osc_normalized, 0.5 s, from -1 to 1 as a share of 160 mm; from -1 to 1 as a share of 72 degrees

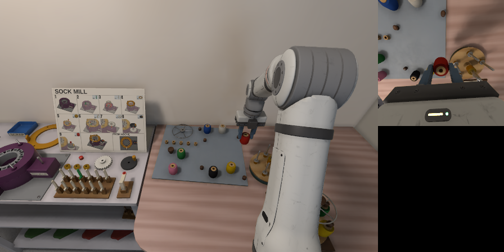R 598 -79 161, 0 0 -100, 1 -100 0, 39. Base. Camera 8 152 721, 76 2 -65, 3 -100 0

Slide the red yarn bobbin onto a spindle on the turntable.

[0.041, -0.591, 0.075, 0.000, 0.000, 0.000, 0.34, 0.000, 0.000, 0.000]
